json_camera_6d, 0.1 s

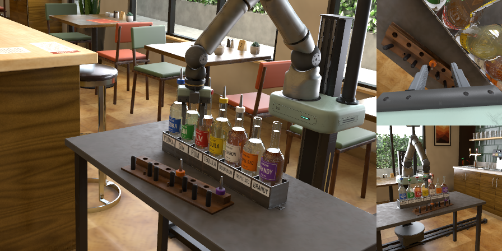R 14 -14 1720, -6 94 33, 100 5 3, 47. Base. Camera 749, 6 -94 -32
{"arm": {"position": [0.014, -0.014, 1.720], "rotation": [-0.017, -0.326, 0.945, 0.998, 0.049, 0.034], "gripper": 0.047}, "base": [0.000, 0.000, 0.000]}

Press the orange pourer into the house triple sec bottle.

{"arm": {"position": [-0.001, 0.031, 1.709], "rotation": [-0.017, -0.323, 0.946, 0.998, 0.053, 0.036], "gripper": 0.047}, "base": [0.000, 0.000, 0.000]}
